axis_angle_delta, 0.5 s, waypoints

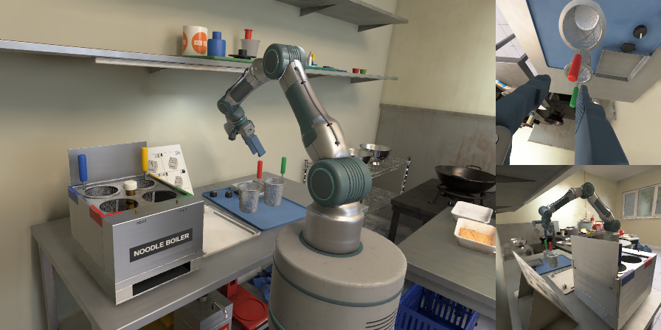R 647 -134 273, -3 -56 -83, 100 -5 0, 47. Base. Camera -539 642 602, 82 -51 -27, -51 -86 6

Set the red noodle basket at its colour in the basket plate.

position: -0.5 -2.3 -7.2; rotation: -0.02 -0.61 0.79 0.5
base: 0.0 0.0 0.0
